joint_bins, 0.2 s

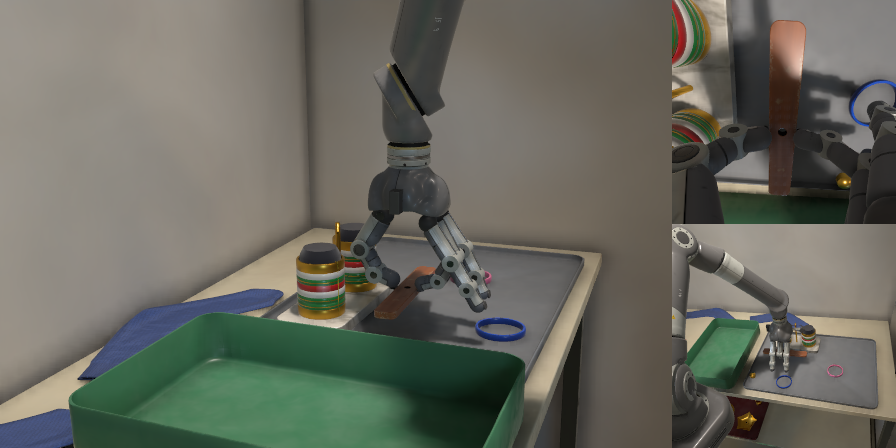R joints -34 51 -43 109 40 48 110, 574 -3 66, 0 0 -100, -96 -28 0, 22, tips 0 -25 158, 30 99 175, 0 20 160, -30 106 171. Torso joints 774. Camera -20 888 433, 61 -75 -25, -78 -63 -2

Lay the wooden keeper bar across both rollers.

122 119 117 122 109 146 136 12 128 128 128 128 129 127 128 128 128 128 129 127 128
